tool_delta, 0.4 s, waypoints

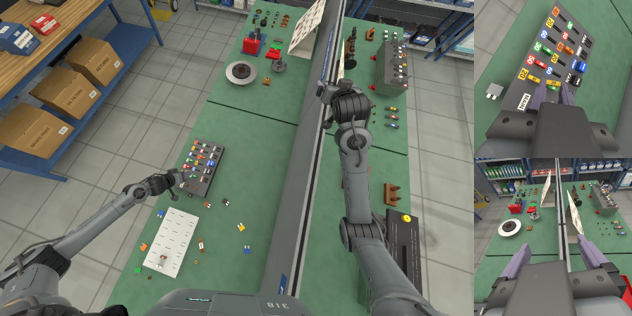R 343 462 450, 23 49 84, 97 -9 -22, 94. L -268 853 246, 33 80 50, 93 -36 -4, 28. Base. Camera 973, 0 93 36, 100 0 0

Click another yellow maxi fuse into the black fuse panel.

R500500500 L537536558515512547472 B500500500
